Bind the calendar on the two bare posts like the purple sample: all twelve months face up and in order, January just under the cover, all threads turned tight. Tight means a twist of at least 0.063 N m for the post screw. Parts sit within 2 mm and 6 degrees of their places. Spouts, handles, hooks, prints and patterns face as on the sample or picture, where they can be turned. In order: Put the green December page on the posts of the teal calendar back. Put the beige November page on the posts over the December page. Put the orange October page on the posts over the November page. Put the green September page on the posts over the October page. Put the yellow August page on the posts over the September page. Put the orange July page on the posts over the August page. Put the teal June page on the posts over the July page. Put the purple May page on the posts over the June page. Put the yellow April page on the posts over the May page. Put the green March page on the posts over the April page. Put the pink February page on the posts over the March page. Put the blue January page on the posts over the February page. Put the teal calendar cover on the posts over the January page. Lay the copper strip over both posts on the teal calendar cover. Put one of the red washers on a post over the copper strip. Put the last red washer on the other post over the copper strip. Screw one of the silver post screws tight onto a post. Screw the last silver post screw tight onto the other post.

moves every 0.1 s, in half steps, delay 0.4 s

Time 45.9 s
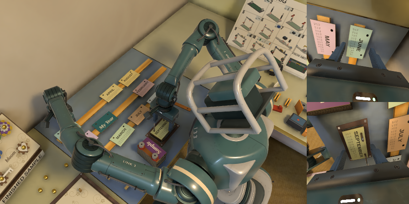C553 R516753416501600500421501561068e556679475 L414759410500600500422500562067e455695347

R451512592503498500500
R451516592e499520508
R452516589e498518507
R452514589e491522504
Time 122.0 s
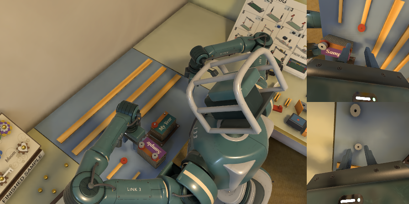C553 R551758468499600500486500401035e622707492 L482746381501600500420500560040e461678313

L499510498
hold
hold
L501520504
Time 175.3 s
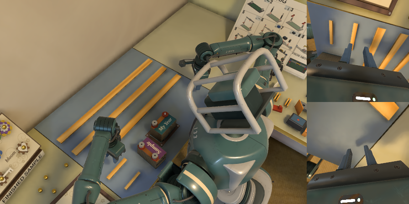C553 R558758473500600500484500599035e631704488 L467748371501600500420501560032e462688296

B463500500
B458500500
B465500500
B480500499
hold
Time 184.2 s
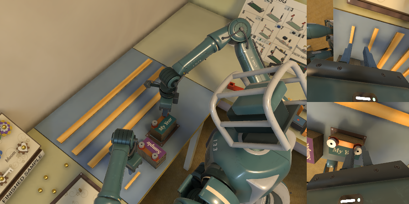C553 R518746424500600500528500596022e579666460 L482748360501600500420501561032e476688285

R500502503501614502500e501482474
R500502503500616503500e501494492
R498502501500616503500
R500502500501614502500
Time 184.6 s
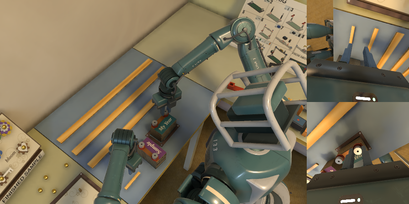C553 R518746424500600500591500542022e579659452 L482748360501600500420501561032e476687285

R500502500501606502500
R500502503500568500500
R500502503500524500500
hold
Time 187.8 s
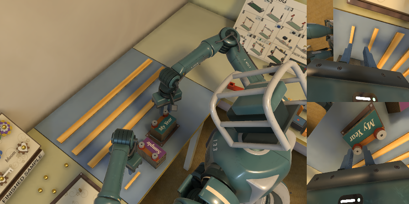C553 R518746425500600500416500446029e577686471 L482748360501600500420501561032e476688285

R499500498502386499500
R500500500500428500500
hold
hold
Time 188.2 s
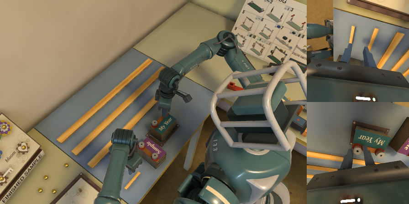C553 R518746425500600500490500401029e576691472 L482748360501600500420501561032e477688285

R500500500500500500500
hold
hold
R500500500500506500488
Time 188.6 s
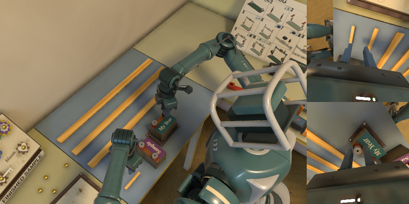C553 R518746425500600500533500406029e575693473 L482748360501600500420501561032e476687285

R500500500500520500500
R500500500500558500500
R500500500500596500500e504480495
R500500500500616500500
R500500500498620501495
R500500500498620501500e505476494
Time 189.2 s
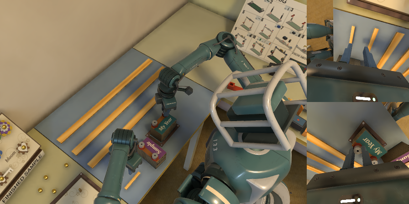C553 R518746425500600500521500402021e575693473 L482748360501600500420501561032e476687285

R500502500498620501500
R500502500498622501500
R500500500498620501500e504476492
R500500500498620501500
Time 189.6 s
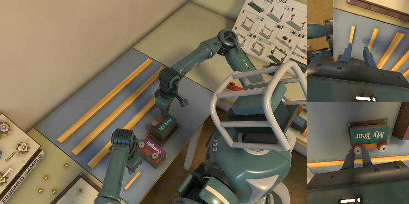C553 R518746425500600500441500419021e576689472 L482748360501600500420501561032e477688285

R500502500500620503500
R502502499501620502500e506472488
R500502500501620502500
R500502500498620501500
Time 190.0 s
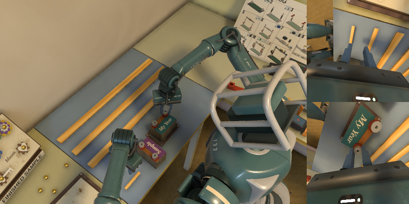C553 R518746425500600500400500497021e577684470 L482748360501600500420501561032e477688285

R501500502500620503500e506470485
R500500500501620502500
R500502500501618502500e504466479
R498502501500620503500
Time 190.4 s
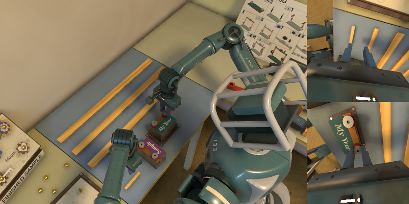C553 R518746424501600500434500575021e578678468 L482748360501600500420501561032e476688285

R500500500501622502500
R500500500500620500500e503464470
R500502500498620501500
R500502500501620502500
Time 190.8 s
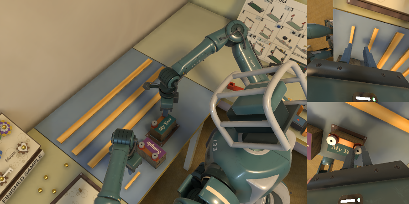C553 R518746424500600500518500598021e579672464 L482748360501600500420501561032e476688285

R501502502501620502500
R500502503500620500500e501462459
R500502503500620500500
R501502502501620502500
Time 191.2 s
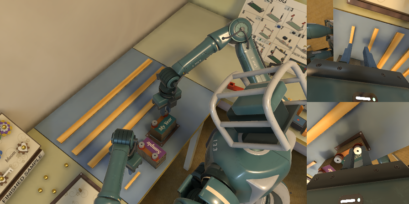C553 R518746424500600500588500547021e579665458 L482748360501600500420501561032e477688285

R501502502501610502500
R501502502500570500500
hold
hold
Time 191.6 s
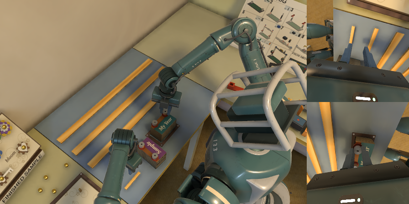C553 R518746424500600500592500460021e579657450 L482748360501600500420501561032e476688285

hold
R500500500503494500510
R500500500503480500508
R500500500500444500500
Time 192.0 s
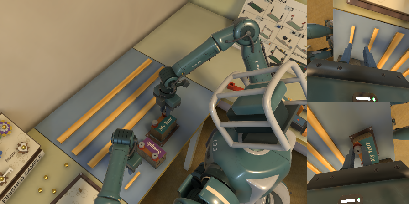C553 R518746424500600499567499426021e579653444 L482748360501600500420501561032e476688285

R500500500499408498500
R500500500500390500500
R499500498500388500500
R500500500502388499500
R500500500502388499500
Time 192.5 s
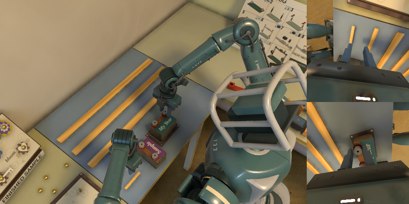C553 R518746424500600500580500440029e580654446 L482748360501600500420501561032e477688285

R500500500500388500500
R500500500500388500500e498530527
R500500500502388499500
R500500497502388499500
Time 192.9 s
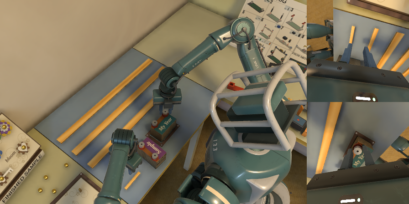C553 R518746424500600500598500518029e579661455 L482748360501600500420501561032e477688285

R500500500499388498500
R500500500499388498500e497530520
R500500500500390500500
R500500500502386499500
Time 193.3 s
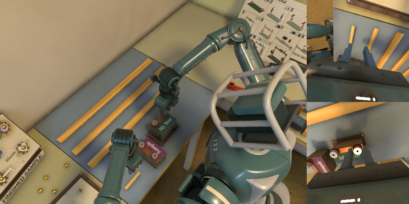C553 R518746424500600500552500585029e579668461 L482748360501600500420501561032e477688285

R500500500502388499500
R499500498500388500500e496522511
R500500500500388500500
R500500500502388499500
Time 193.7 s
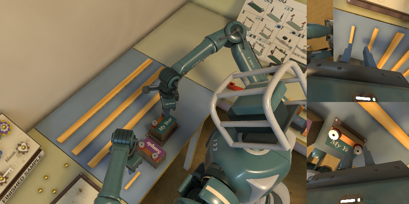C553 R518746424500600500471500596029e578675466 L482749360501600500420501561032e477688285

R500502500502388499500
R500500500499388498500e498518507
R500500500499388498500
R497500500502388499500
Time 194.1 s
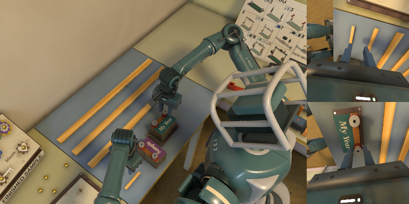C553 R518746424500600500410500543029e578681469 L482748360501600500420501561032e476687285

R499500498502388499500
R499500498500388500500
R500500500500386500500e499516506
R500500500502386499500
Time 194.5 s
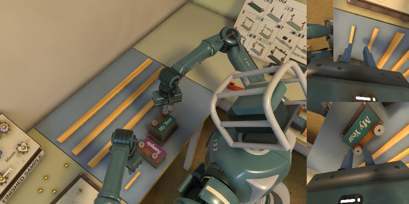C553 R518746425500600500407500462029e577685471 L482748360501600500420501561032e476688285

R500500500502388499500
R500502500500396500500
R500500500500436500500
R500500500500476500500
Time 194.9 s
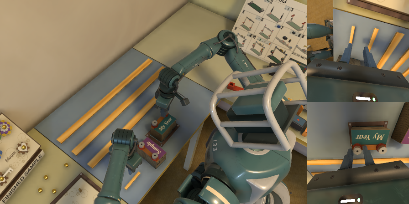C553 R518746424500600500466500406029e576690472 L482748360501600500420501561032e477688285

hold
hold
R500500500500506500489
R500500500500518500500
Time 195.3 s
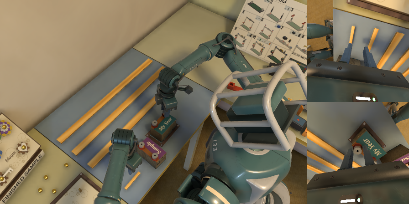C553 R518746425500600500535500406029e575694473 L482748360501600500420501561032e477688285

R500500500500556500500e502484496
R500500500500592500492
R500500500500608500500
R500500500498612501500e505480496
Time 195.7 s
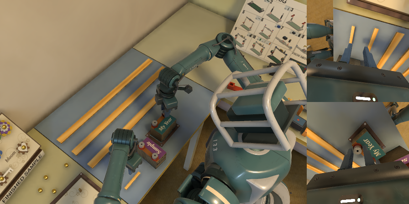C553 R518746424500600500535500406027e575694473 L482748360501600500420501561032e477688285

R500500500498614501504
R501500502500612500500
R500500500500612500500e505478494
R500500500500612503500
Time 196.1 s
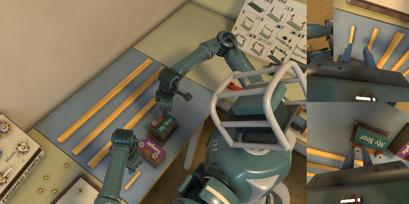C553 R518746425500600500478500402022e575691472 L482748360501600500420501561032e477688285

R500500500500612503500
R500500500498614501500e506474491
R500500500498614501500
R500500500501610502500
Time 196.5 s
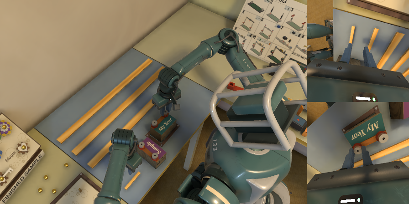C553 R518746425501600500413501451022e576687471 L482749360501600500420501561032e476688285

R500500500501612502500
R500500500500614503500e506472488
R501500502500612503500
R501500502501610502500e505470484
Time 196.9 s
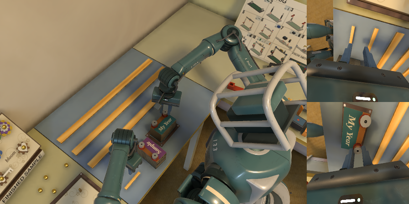C553 R518746424500600500405501532022e577681469 L482748360501600500420501561032e477688285

R500500500500612500500
R500500500500612500500
R500500500501612502500e503466478
R500500500501612502500
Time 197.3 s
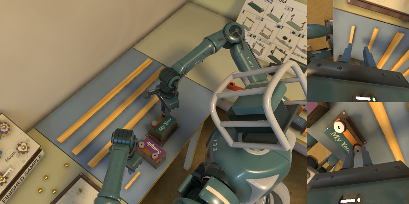C553 R518746424500600500460500592022e578676467 L482748360501600500420501561032e476687285

R500500500500614500500
R500500500500612500500e501466469
R498500501501612502500
R500500500501612502500
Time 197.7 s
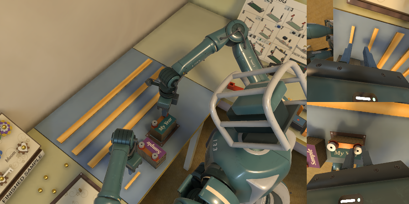C553 R518746424500600500541500591022e579670463 L482748360501600500420501561032e477687285

R501500502500612500500
R501500502500612500500e501466459
R501500502500612500500
R501500502501604502500
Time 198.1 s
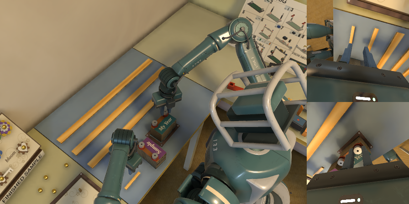C553 R518746424500600500596500529022e579663457 L482749360501600500420501561032e476688285

R500500503501564502500
R498500501500522500500
R498500501500504500500
hold
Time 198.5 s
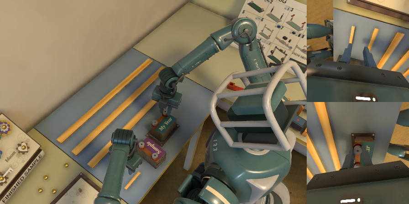C553 R518746424500600500586500449022e580656448 L482748360501600500420501561032e476688285

R500500500501498502510
R500500500501494502507
R500500500500482500500
R500500500500446500500
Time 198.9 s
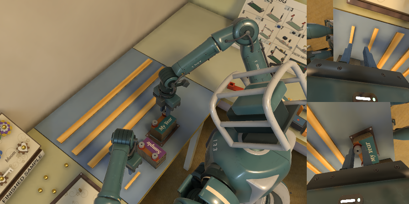C553 R518746424500600499567499426022e579654445 L482748360501600500420501561032e477688285

R500500500500408500500
R502500499502390499500
R500500500502390499500
R500500500500390497500
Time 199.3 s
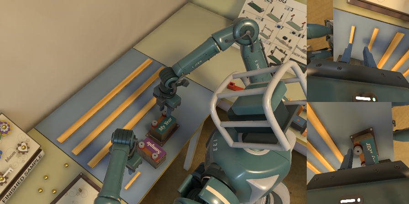C553 R518746424500600500572500430029e579654445 L482748360501600500420501561032e477688285

R500500500499388498500
R499500498500388500500e499530528
R500500500500386500500
R500500500502388499500
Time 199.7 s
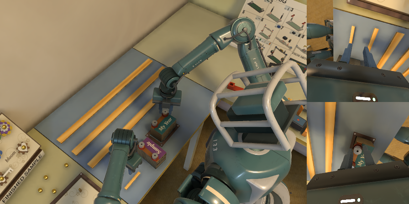C553 R518746424500600500600500498029e580660454 L482748360501600500420501561032e477688285

R500502500502388499500
R500502500500388500500e497526520
R500500500499386498500
R500500500502388499500
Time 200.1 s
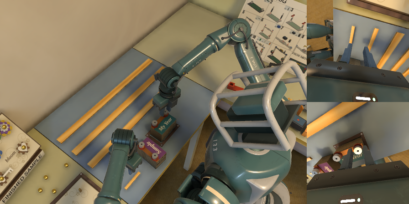C553 R518746424500600500568500573029e579668461 L482748360501600500420501561032e477688285

R500500500500388500500
R500500500500388500500
R500500500502386499500e496524511
R500500500502386499500
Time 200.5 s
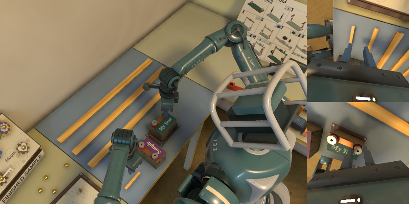C553 R518746424500600500491500600029e578674465 L482748360501600500420501561032e476687285

R499500498499388498500
R500500500500388497500e496520508
R500500500502388499500
R499500498500388500500
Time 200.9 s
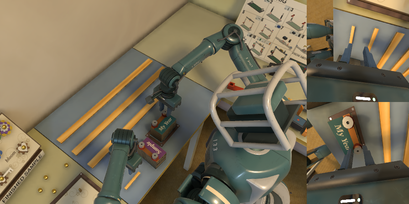C553 R518746425500600500420500560029e578680469 L482748360501600500420501561032e476688285

R500502500500386500500
R500500500500386500500e498514504
R500500500502388499500
R499500498502388499500
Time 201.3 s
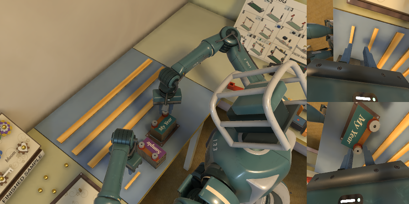C553 R518746425500600500402500481029e577685471 L482748360501600500420501561032e476687285

R499500498502388499500
R500500500500386500500
R500500500500394500500e498516504
R500500500502434499500
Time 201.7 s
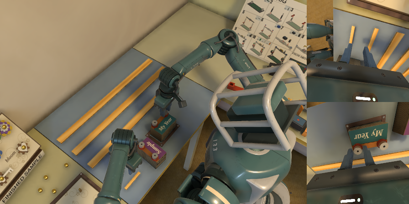C553 R518746425500600500449500414029e576689472 L482748360501600500420501561032e476688285

R500500500502476499500
R500500500500496500500
hold
R500500500500502500488
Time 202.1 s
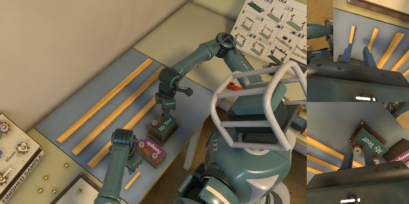C553 R518746425500600500528500404029e575694473 L482748360501600500420501561032e477688285

R500500500500506500500
R500500500500518500500
R500500500500558500500
R500500500498598501500e505482496
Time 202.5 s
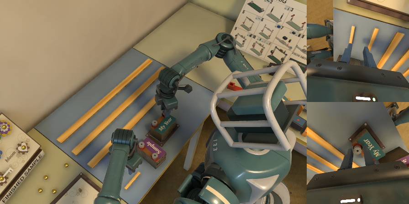C553 R518746425500600500538500408029e575694473 L482748360501600500420501561032e476688285

R500500500498616501495
R500500500500618500500
R500500500500620500500e504478495
R500500500498620501500
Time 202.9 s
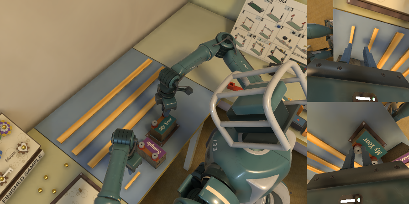C553 R518746425500600500519500402021e575694473 L482748360501600500420501561032e476688285

R501500502498620501500
R500500500498618501500e507474492
R500500500501620502500
R500500500501620502500
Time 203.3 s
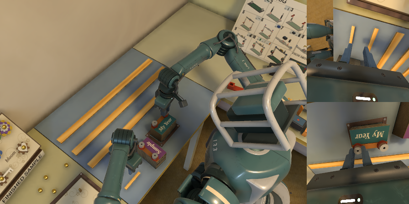C553 R518746425500600500437500422021e576689472 L481748360501600500420501561032e477688285

R500500500500620503500e507476492
R500500500500618503500
R500500500500618503500e506472488
R500500500498620501500
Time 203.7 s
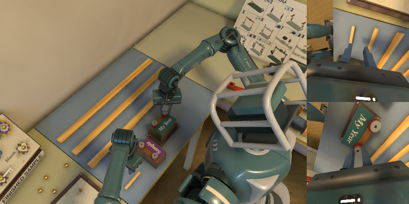C553 R518746425501600500400501500021e577684470 L482749360501600500420501561032e477688285

R501500502500618500500e505470484
R500500500501618502500
R500500500501618502500
R500500500501618502500e503466478
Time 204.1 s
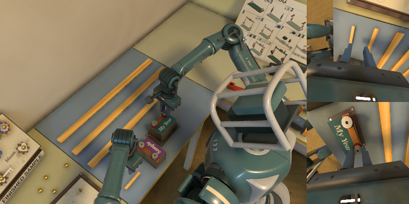C553 R518746424500600500437500578021e578679468 L482748360501600500420501561032e477688285

R500500500500620500500
R500500500501618502500
R500502503501620502500e504464469
R500500503500620500500
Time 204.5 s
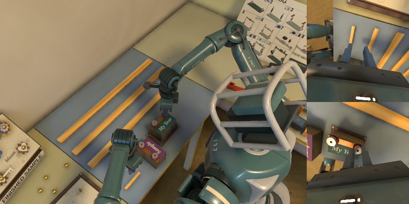C553 R518746424500600500520500598021e579673464 L482748360501600500420501561032e477688285

R500500500500620500500
R500500500501612502500
R501500502501568502500
R501500502500526500500
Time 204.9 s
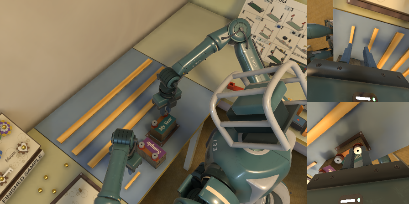C553 R518746424500600500589500546021e579665459 L482749360501600500420501561032e477688285

hold
hold
R500500500500528500500
R500500500500552500500
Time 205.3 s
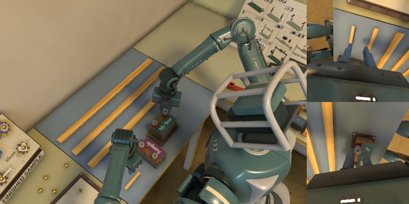C553 R518746424500600500596500474021e580659452 L482748360501600500420501561032e477688285

R500500500500540500500
hold
hold
R501500502500526500500e498486481
